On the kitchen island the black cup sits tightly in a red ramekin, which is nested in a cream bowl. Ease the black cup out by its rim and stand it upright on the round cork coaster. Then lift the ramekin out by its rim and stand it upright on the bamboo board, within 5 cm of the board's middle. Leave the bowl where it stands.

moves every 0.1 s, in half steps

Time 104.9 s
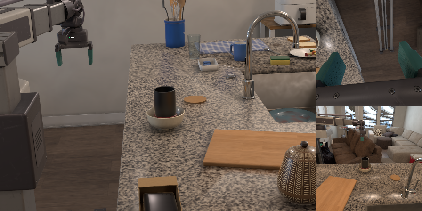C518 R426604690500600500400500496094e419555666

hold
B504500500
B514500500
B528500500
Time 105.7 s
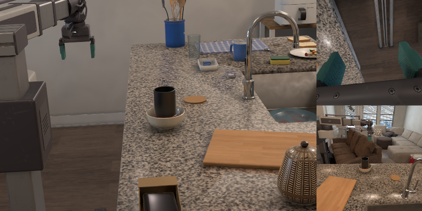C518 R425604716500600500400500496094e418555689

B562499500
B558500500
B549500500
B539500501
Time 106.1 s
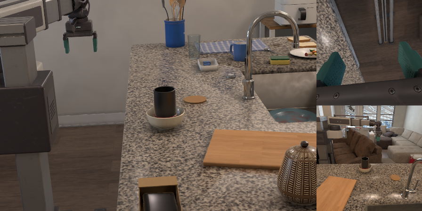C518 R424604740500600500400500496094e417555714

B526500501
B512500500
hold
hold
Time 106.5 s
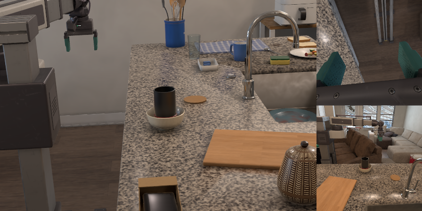C518 R424604745500600500400500496094e417555721

hold
hold
hold
hold
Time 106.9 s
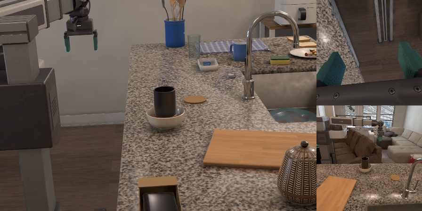C518 R424604745500600500400500496094e417555721

R515500477494488500460
R533500452487474499460
R556498423482458496460
R578496403478446494500
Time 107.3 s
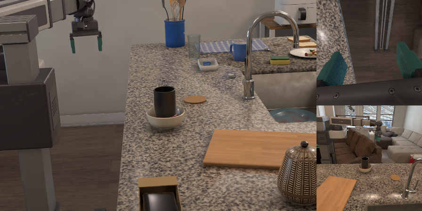C518 R431604734502600492403500475084e421555716

R593494397475440490460
R600492403474440488465
R605490412477440485500
R607490420481440484500
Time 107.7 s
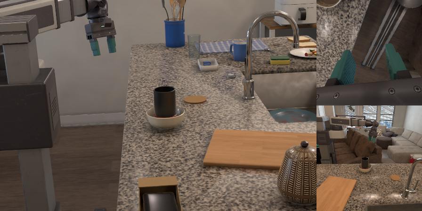C518 R451602715516597480422500438054e431555704

R611488427483440484500
R612488437485442481500
R612488446489442480500
R609486452491440482500
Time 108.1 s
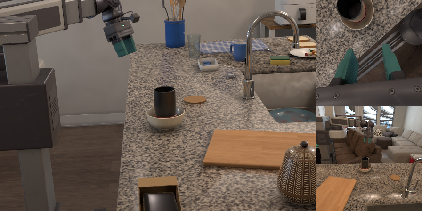C518 R473600703534592482453500412044e441555692

R603486460493442483500
R601488467496442485500
R594490473498442486500
R587490477498442486500
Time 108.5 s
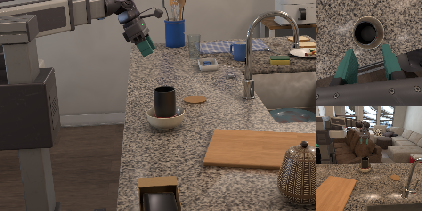C518 R492598696546589496491500400044e451555681

R575492480501444489500
R564494483502448491500
R548496487500460494500
R531496492501472496500
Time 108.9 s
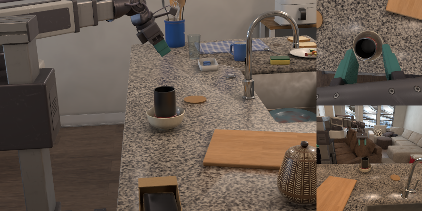C518 R503597693549586511523500403044e460555672

R515498496
R506498498
hold
R500500500500500500500
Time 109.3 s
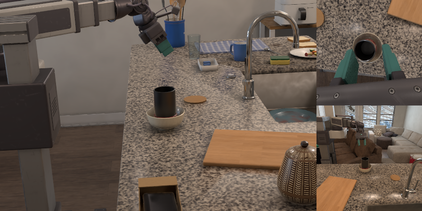C518 R505597692549586514526500404044e461555670

hold
hold
R500502500
R500514500e500514500
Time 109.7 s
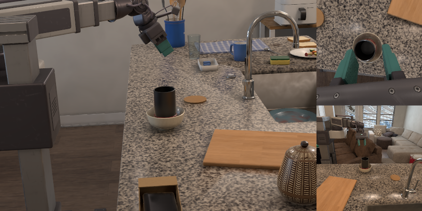C518 R505597692549586514526500404044e461555670

R500530500e500530500
R500546500e502542501
R500556500e505548503
R500562500e507548502
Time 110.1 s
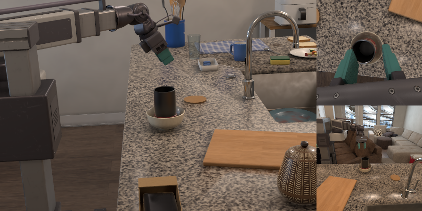C518 R504606692548586513526500404044e461563670

R500562500e505548503
R500560500e502548501
R500556500e500548500
R500556500e500548500
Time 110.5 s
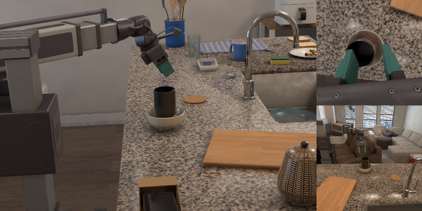C518 R504616692548587513526500404044e462573670

R501556502e501548502
R501552502e500548500
R500542500e496544499
hold
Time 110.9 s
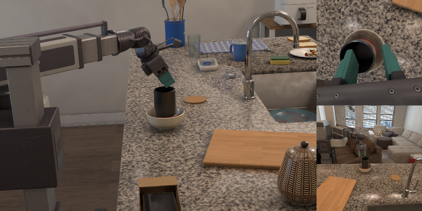C518 R505625692549586514526500404044e462583670

hold
R500498500
hold
hold
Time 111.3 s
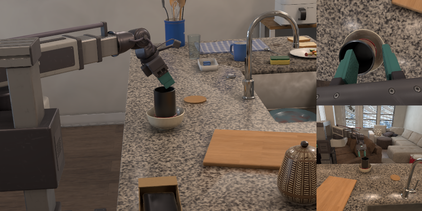C518 R505625692549586514526500404044e461583670

R500504500
R500516500e500516500
R500532500e500532500
R500548500e502544501
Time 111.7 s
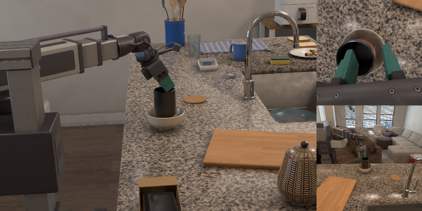C518 R504629692549586514526500404044e461586670

R500554500e502548501
R500550500e500550500
R500538500e498540501
R500520500
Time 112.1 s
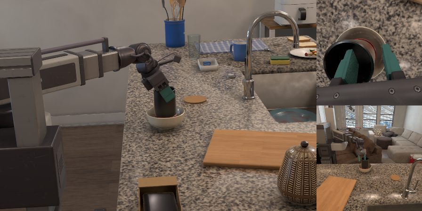C518 R505638692549586514526500404044e461596670

hold
hold
R502498499500500500486
R502500501500500500460
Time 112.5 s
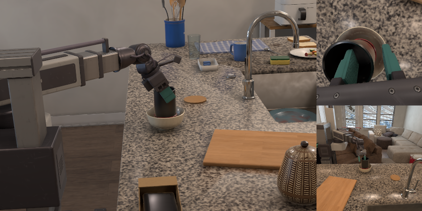C518 R505638692549586514526500404044e461596670

R502500501500500500460
R502500501500500500460
R500500500500500500461
R500500500
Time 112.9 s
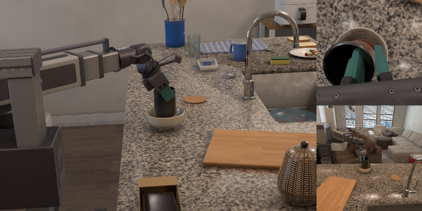C518 R505638693549586514526500404017e462596670

hold
hold
hold
hold
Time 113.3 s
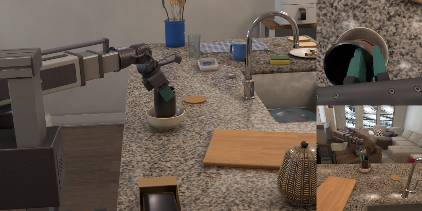C518 R505638693549586514526501404015e462596670

hold
R502498499
R502494499
R502490499
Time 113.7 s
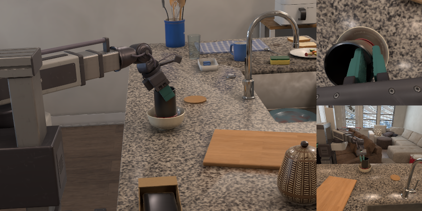C518 R505638693549586514526500404015e462596670

hold
hold
R498500501
hold
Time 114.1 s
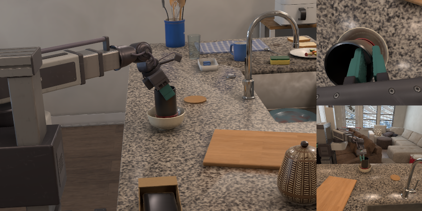C518 R505637693549586513526500404015e462595670

hold
R496500499501508502500
R494502500503512503500
R496502501503506505500
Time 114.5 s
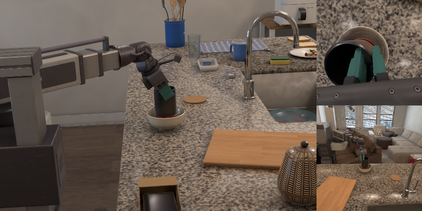C518 R504637693549587512521501402015e462595671

R499502502503496503500
R502502501501486502500
R502500501501482502500
R502500501502486501500
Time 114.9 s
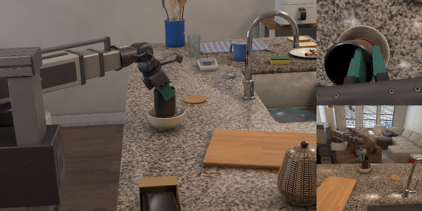C518 R505638693546587516530502405015e463595670

hold
R498500499500508500500
R495500497500518500500
R495500497500518500500
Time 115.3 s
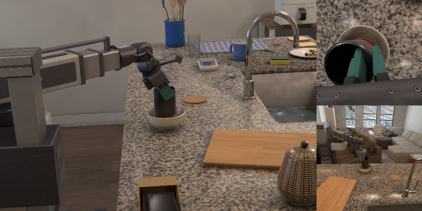C518 R505638693547587513524502403015e463595670

R495500497500512500500
R500500500500500500500
R502500501502488499500
hold
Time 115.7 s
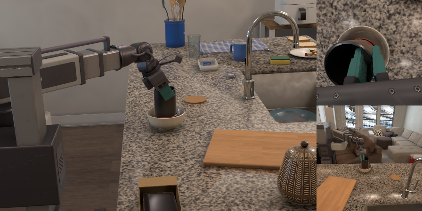C518 R505638693547587514526502403015e462595670

hold
R498500501
hold
hold
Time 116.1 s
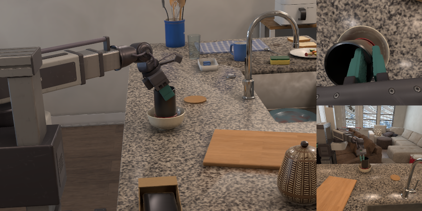C518 R505638693547587515526502404015e462595670

R500496500
R500484500e502482499
R498468501e500468500
R498458501e500458500
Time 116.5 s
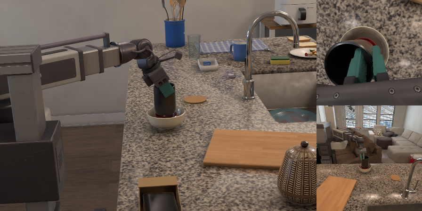C518 R505634693547587515526502404015e462592670

R500462500e500462500
R500476500e502478499
Re500494500
hold
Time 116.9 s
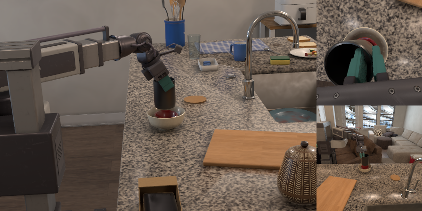C518 R505629693547587515526502404015e462587670

hold
R508500521500498500500
R519500547500494500500
R531500579501492502500
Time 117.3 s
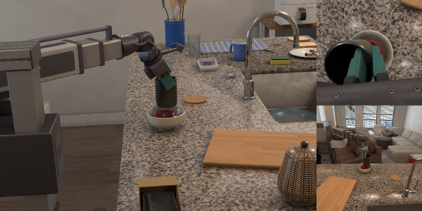C518 R507629699546587516529502404015e464587673

R539500599501492502500
R544500610500492500500
R544500612502492499500
R544500610502492499500
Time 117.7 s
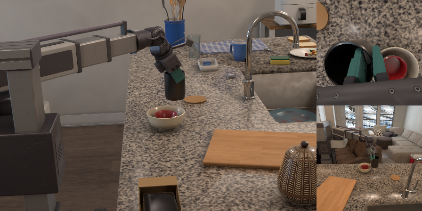C518 R516629720545588518533502406015e475587692

R544500610502492499500
R544500610500492500500
R546500610502494499500
R545500608502494499500
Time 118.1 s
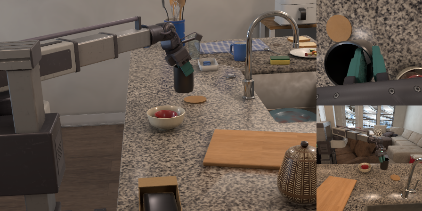C518 R525630742544588520538502407015e486587712

R545500606502494499500
R542500603
R540500595500496500500
R532500574
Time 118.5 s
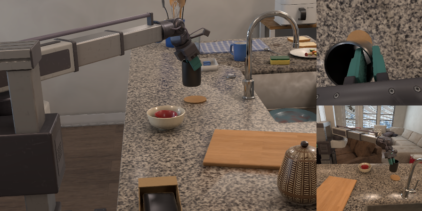C518 R534630762543588521541502409015e495587731

R522498550502498499500
R509498525502498499500
hold
hold
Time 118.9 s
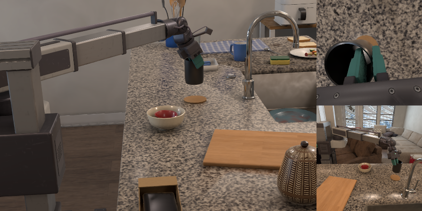C518 R536630767543588522541502409015e499587737

R500500500
hold
R500504500
R500516500e498518501
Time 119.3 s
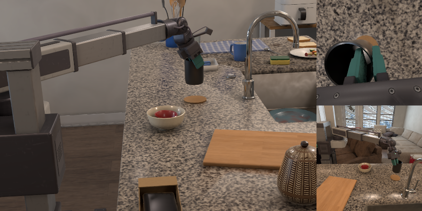C518 R536630767543588522541502409015e499587737

R500534500e500534500
R500550500e501544502
R500558500e503550503
R500558500e503548503
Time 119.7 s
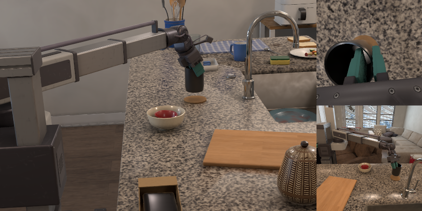C518 R536639767543588521541502409015e499595738

R498556499e501548502
R498550499e498548499
R500534500e495538497
R500516500e498518501
